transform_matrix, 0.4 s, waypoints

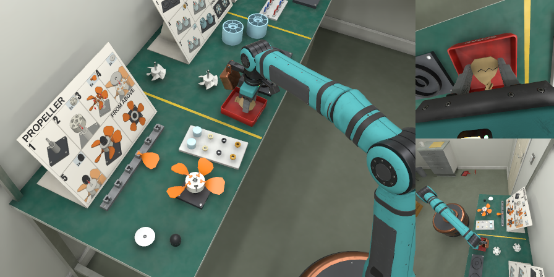R 700 -380 840, 0 0 -100, -2 100 0, 51. Camera 395 512 1920, 27 -52 -81, -87 -49 2
matrix: -1.000 -0.022 -0.003 0.700 -0.022 1.000 0.004 -0.380 0.003 0.004 -1.000 0.840; gripper: 0.051

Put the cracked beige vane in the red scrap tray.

matrix: -1.000 -0.022 -0.002 0.700 -0.022 1.000 0.003 -0.379 0.002 0.003 -1.000 0.830; gripper: 0.041
